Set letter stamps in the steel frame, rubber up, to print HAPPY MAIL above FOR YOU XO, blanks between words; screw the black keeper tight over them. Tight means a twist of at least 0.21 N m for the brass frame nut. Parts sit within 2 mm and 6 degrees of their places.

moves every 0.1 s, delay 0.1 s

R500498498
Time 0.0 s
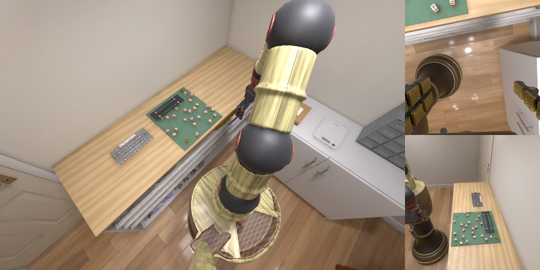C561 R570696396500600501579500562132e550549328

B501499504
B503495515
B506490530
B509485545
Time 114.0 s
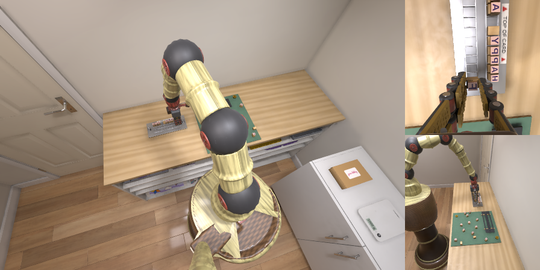C561 R464738406498600509472491595021e494581349

hold
hold
hold
R501499500
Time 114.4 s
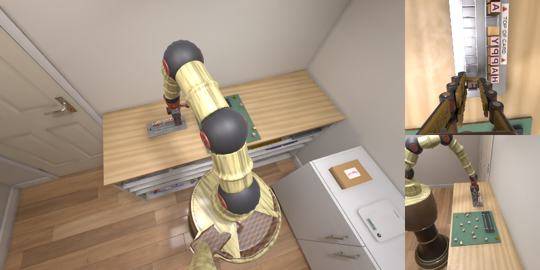C561 R464739406497600509472490596021e493582349

R502499500
hold
hold
hold
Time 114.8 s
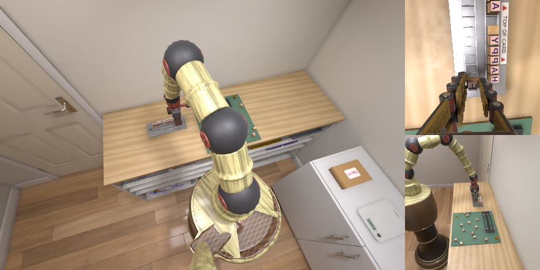C561 R464739406497600509472490596021e493582349

hold
R501499499
R501501499
R501503500
R501505500
R501505499
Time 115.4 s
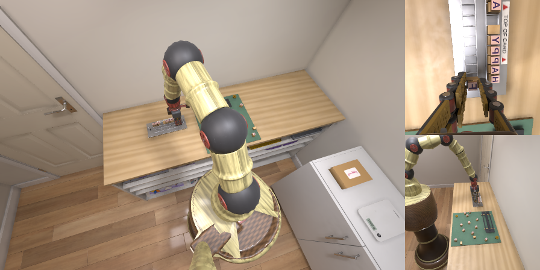C561 R464740407498600509472490596021e493582350

R501505498
R501504499
R501505499
R501505499
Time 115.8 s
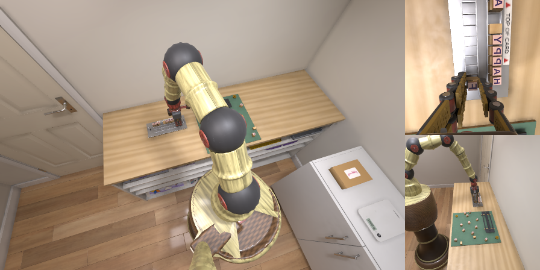C561 R465743406498600509472490596021e493584351

R500505499
R500504500
R500503500499499500500
R501502500498499500500
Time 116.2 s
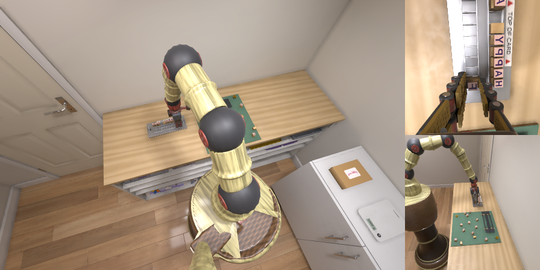C561 R465745407498600509472491596021e492586352

R501501500497500499500
R500501500496500499500
R500500500497500499500
R500500500498500499510
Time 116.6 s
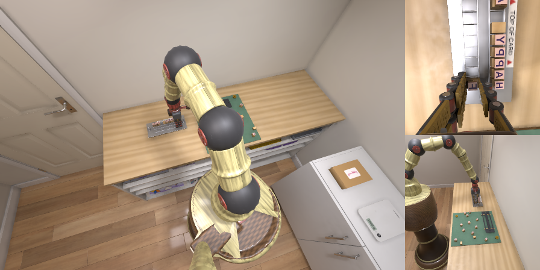C561 R464746407499600504471496596021e492588353

R501499499499500500507
hold
R501499499
hold
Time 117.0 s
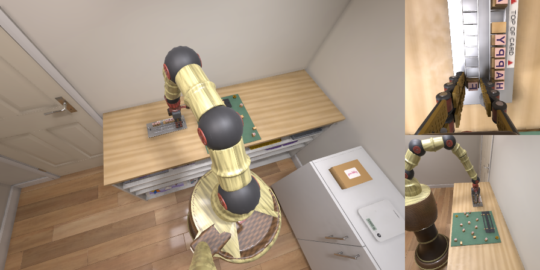C561 R464747407499600503471497596031e492589354

hold
hold
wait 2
R501489499
R503478499
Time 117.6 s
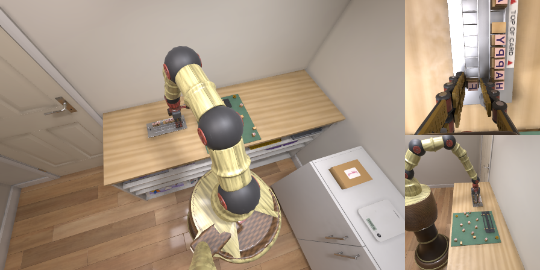C561 R464746407499600503471497596029e492589354

R511466499500498500500
R524463497500495500500
R544471495500493500500
R560485494499493500500
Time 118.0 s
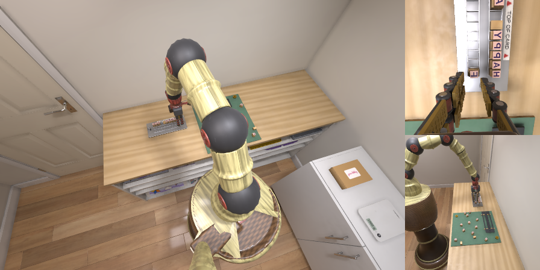C561 R469736407499600503468496595029e497580350

R570496493499492499500
R571499495499491499500
R570499493499490499500
R570499493499490499500
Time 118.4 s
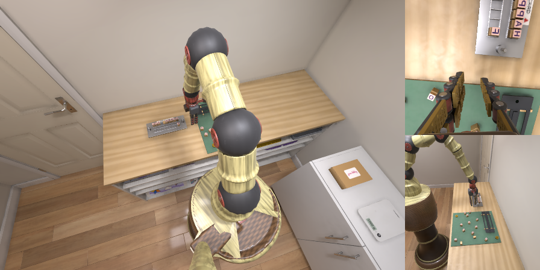C561 R494732405498600503458497591029e511574350

R570499492499489499500
R570499492500489499500
R570499493500490499500
R570499493500490498500
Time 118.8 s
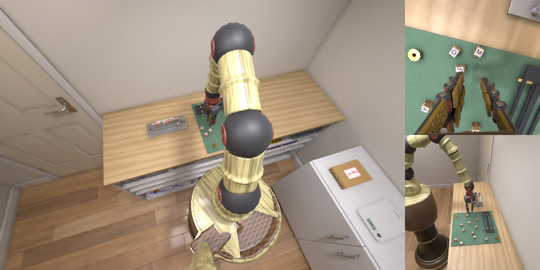C561 R521732402498600501445498583029e527571350

R569499493499491498500
R567500492499491498500
R561504494500492499500
R552510494500491499500
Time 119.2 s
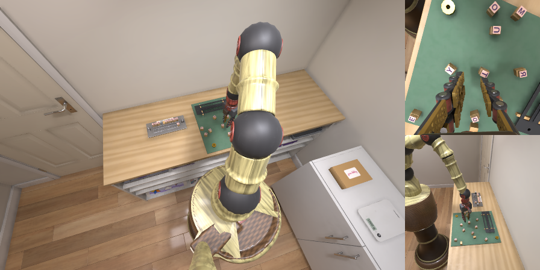C561 R548732399499600501435499576029e543571349

R534516496500489498500
R518519498500488498500
R506518499
R502512499500497499500
